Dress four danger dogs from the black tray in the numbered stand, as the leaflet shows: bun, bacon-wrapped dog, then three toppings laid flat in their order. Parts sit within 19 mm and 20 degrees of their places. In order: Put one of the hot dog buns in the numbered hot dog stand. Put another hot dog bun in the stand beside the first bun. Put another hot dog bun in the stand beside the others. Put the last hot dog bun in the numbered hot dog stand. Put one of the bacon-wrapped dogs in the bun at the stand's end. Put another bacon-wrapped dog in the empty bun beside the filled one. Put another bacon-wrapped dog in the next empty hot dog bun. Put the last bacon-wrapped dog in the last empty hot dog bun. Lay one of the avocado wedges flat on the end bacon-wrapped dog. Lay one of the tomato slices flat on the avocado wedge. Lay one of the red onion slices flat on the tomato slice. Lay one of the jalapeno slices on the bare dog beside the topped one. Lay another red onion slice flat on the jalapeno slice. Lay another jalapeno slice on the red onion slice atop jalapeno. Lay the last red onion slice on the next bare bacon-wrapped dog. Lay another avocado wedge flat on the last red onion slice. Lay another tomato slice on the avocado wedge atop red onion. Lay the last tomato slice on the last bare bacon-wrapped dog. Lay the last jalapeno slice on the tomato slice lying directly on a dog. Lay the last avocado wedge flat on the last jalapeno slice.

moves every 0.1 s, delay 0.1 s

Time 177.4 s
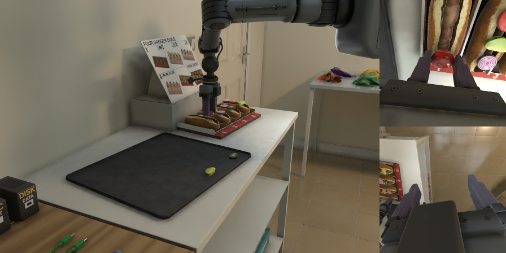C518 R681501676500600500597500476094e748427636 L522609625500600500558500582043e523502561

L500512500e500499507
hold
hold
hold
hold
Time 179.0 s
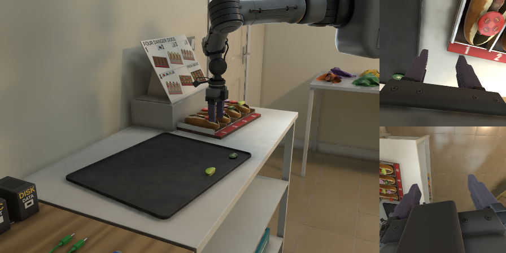C518 R681501676500600500597500476094e748427636 L528607597500600500554500584055e528503535

L512502447500496500500e530504447
L512503446500496500500e534501451
L512503448500497500500e536497455
L511504450500497500500e537494460
L509506454499497500500e534495466
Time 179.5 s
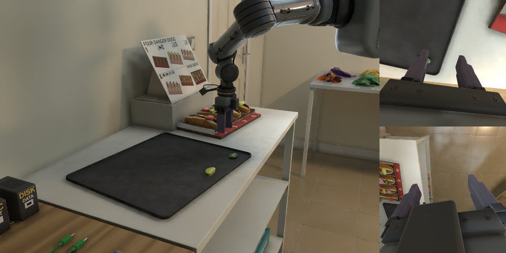C518 R681501676500600500597500476094e748426636 L534608568500600500548500588055e545504507

L507509466500497500500e526497478
L505512479500497499500e515500487
L502508490
hold
hold
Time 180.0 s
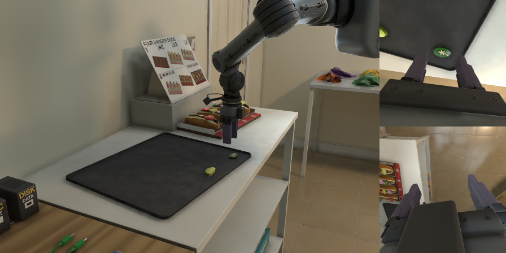C518 R681501676500600500597500476094e748426636 L537612555500600500544500590055e557503496

hold
L503509499500501501500
L507520497
L508526497500502500500e498510501
L506528497500502500497e498514503
L504524499e496511504
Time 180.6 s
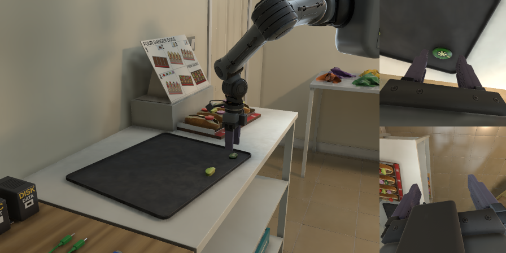C518 R681501676500600500597500476094e748426636 L540621554500600500547500589055e555507497

L502518500500501500496
L500510500
hold
hold
hold
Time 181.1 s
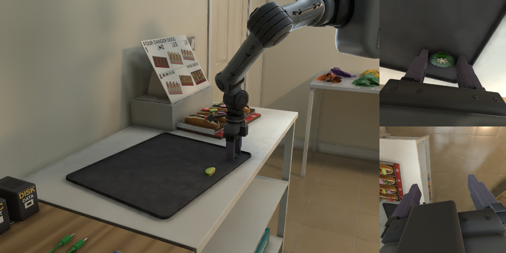C518 R681501676500600500597500476094e748427636 L540628553500600500547500588052e554509499

L500500500500500500497
hold
L500500500500500500497
hold
L500500500500500500497
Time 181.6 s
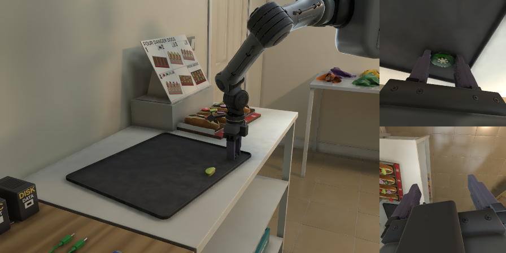C518 R681501676500600500597500476094e748427636 L540628553500600500547500588046e554509499

L500498500
L500491500
L499482501501500500500
L497473509e503491497
L493467519e495493504
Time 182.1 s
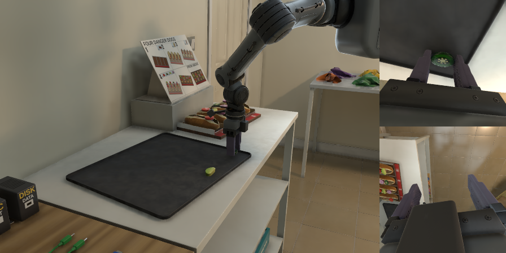C518 R681501676500600500597500476094e748426636 L540620555500600501547500588045e555506497

L488471535500501500500e479497518
L484479545500502500500e468503531
L482484552500503500500e463504539
L482487552499503500500e463503543
L482490552
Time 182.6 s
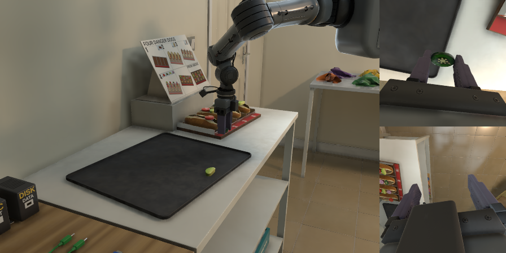C518 R681501676500600500597500476094e748427636 L532609579500600500551500586045e539506513

L482493552500502500500
L482497552500503500500
L481499552500503500500
L482500552500503500500
L482500552
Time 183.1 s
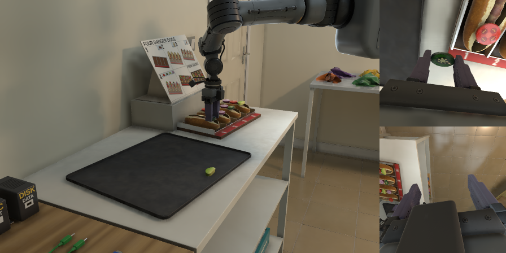C518 R681501676500600500597500476094e748427636 L522607605500600500554500584045e527504537

L482500550500502500500
L484501546500503500500
L488503536
L492504525501502501500
L495503512
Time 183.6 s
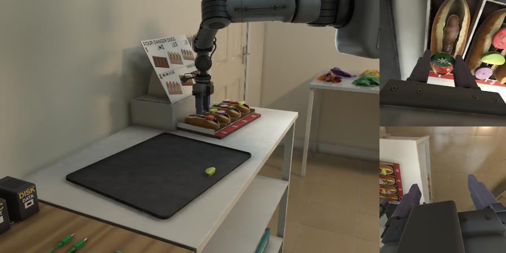C518 R681501676500600500597500476094e748427636 L515608628500600500557500582045e523502564

L498501503500500500500
hold
L500500500
L500502500
L500509500
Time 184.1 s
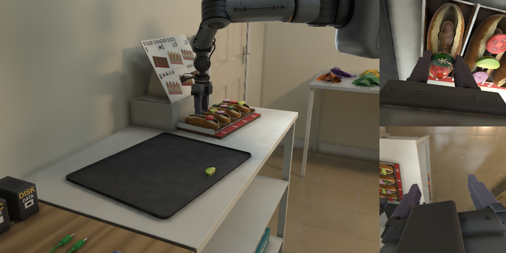C518 R681501676500600500597500476094e748427636 L514608630500600500558500582045e523502567

L500515500500501500512
L501512500
hold
hold
hold
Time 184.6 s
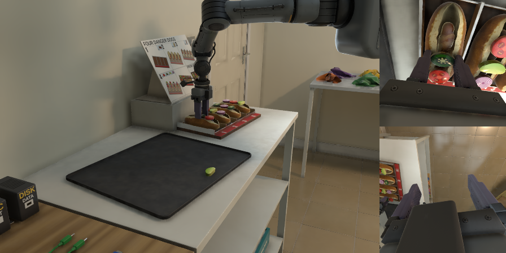C518 R681501676500600500597500476094e748427636 L514613630500600500559500581050e523503569

hold
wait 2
L500493500
L500487497500498500506
L501485483500489500500
L503488467500478500500
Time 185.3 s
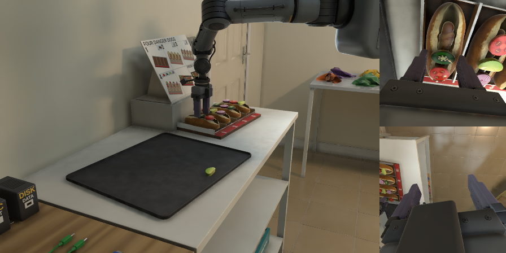C518 R681501676500600500597500476094e748427636 L514610630500600500558500582057e523503567

L503494456500468500500
L503498452500462500500
L503500451500459499500
L503501450500458499500
L503501449500459500500e517504452
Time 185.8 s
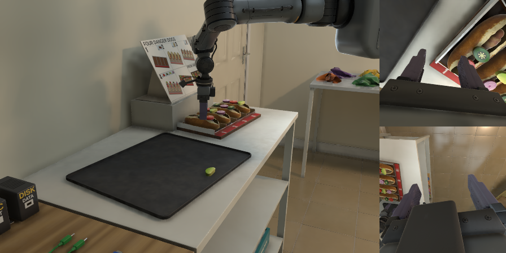C518 R681501676500600500597500476094e748427636 L515607604500600501492499600063e527502538

L503500450499459500500e520507452
L504501450500458499500e523505454
L504502450500458500500e526504456
L504502449499459500500e528505459
L503501450500459499500e531505461
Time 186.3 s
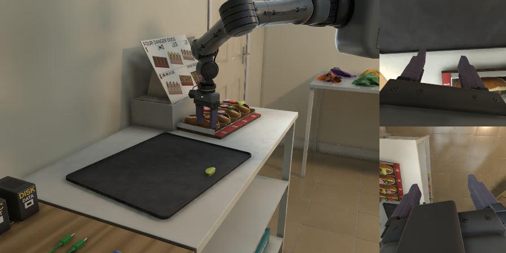C518 R681501676500600500597500476094e748427636 L517607579500600500429499570063e537505517

L503501450500459500500e533502463
L503501450500459500500e535504466
L503502450500459500500e534499470
L503502450500458500500e530491476
L503501450500458500500e530488478
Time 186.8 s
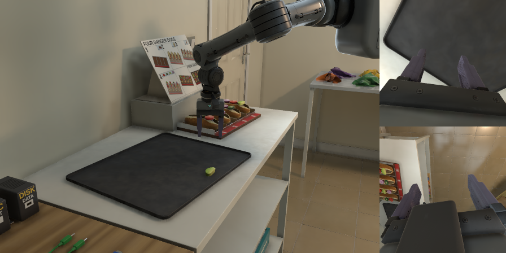C518 R681501676500600500597500476094e748426636 L519608549500600500400500491063e559505494

L503501450500459500500e525483483
Re499500500 L504502451500459500500e517473490
L503504454500460500500e509468496
L502508465500464500500e498473503
L501510478500469500500e494482505
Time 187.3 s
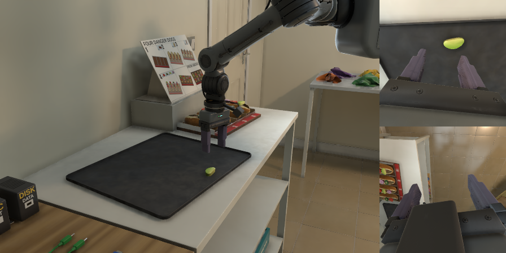C518 R681501676500600500597500476094e748427636 L521610523500600500436500423063e566491490

L501507490500482500500e495491504
hold
hold
hold
L496510502
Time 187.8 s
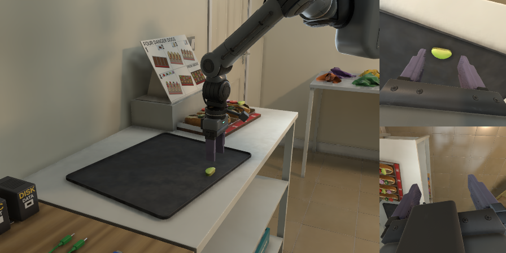C518 R681501676500600500597500476094e748427636 L521612519500600500454500411063e565489491

L493520504
L492526505
L493528503500500500497
L496524502
L498518501
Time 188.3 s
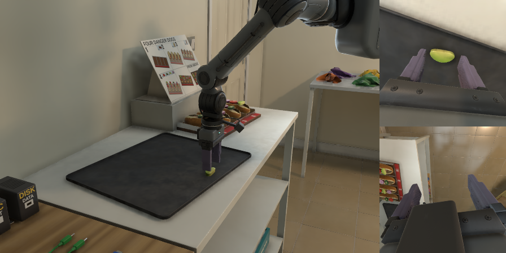C518 R681501676500600500597500476094e748427636 L518624520500600500454500411063e558498495

L500510500
L500503500
L500500501500500500497
hold
L500500500500500500497
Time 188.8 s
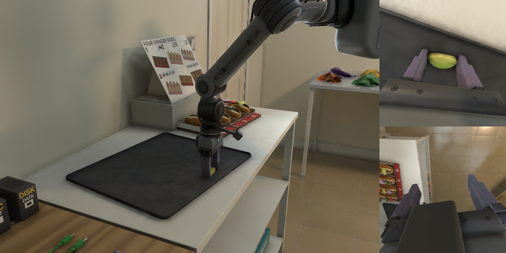C518 R681501676500600500597500476094e748427636 L517628520500600500454500411057e557500495

hold
L500500500500500500497
L500500500
hold
L500498500500500500497
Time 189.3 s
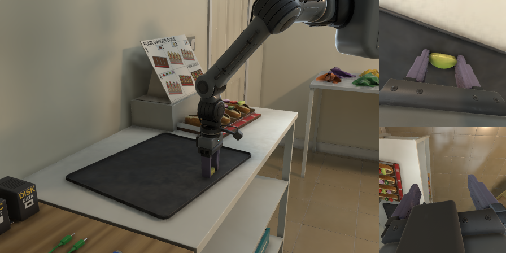C518 R681501676500600500597500476094e748427636 L517628520500600500454500411051e557500495

L500491500
L500483502500500500496
L499474509500501500509
L498470521501501500509
L496476536500501500500e495495504
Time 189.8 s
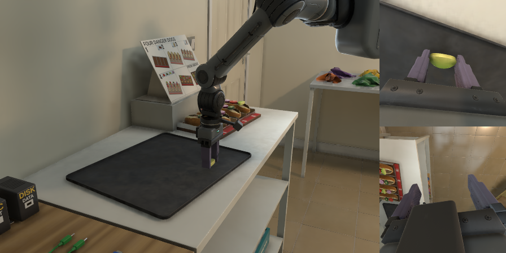C518 R681501676500600500597500476094e748427636 L517619523500600500453500412049e558495494

L495486548500501500500
L494492555500502500500
L494494555500502500500
L494494554500502500500
L495494554e474511526
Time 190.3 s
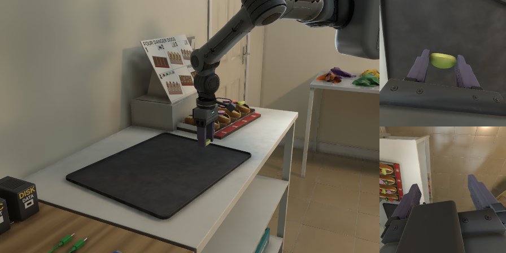C518 R681501676500600500597500476094e748427635 L514611553500600500451500413050e546496505

L495494554500502500500
L494495554500502500500
L494495553500502500500
L495494554500502500500
L495494554500502500500
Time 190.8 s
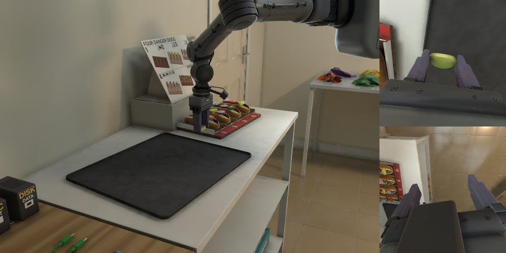C518 R681501676500600500597500476094e748427636 L511608583500600500448500415050e533500524

L494494554500502500500
L494496554500502500500
L494499554
L495500554500502500500
L495500554
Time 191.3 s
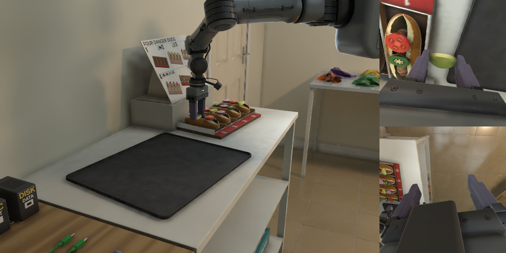C518 R681501676500600500597500476094e748427636 L508607613500600500445500417050e524503550

L494500551500502500500e495501551
L495501547501502500500
L496502537501502501500
L498505524
L499503513
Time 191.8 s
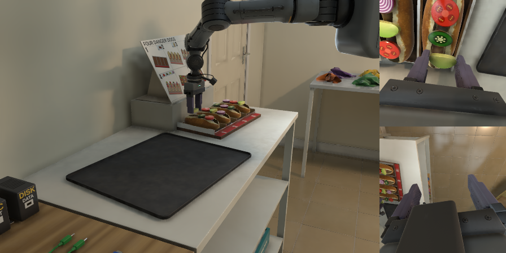C518 R681501676500600500597500476094e748426636 L506608635500600500442500418050e523504572

hold
hold
hold
L499509500
L499517500500500499513
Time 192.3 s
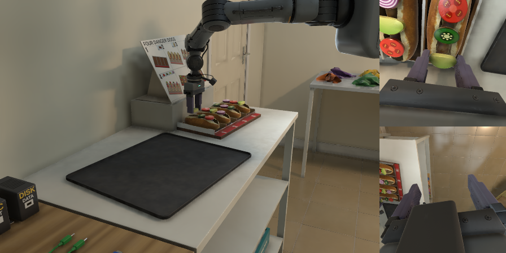C518 R681501676500600500597500476094e748426636 L506609636500600500442500418050e524504573

L500513500
hold
hold
hold
hold
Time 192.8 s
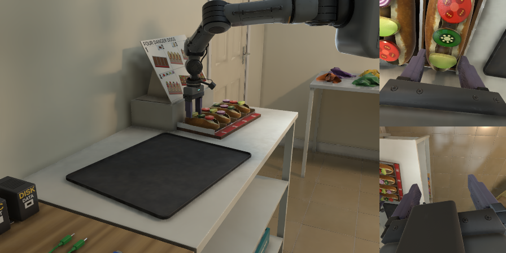C518 R681501676500600500597500476094e748426636 L505613636500600500442500418063e524506575

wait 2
L500488500499500500531
L500475498
L497465493500500501500
L495463483
L491470471
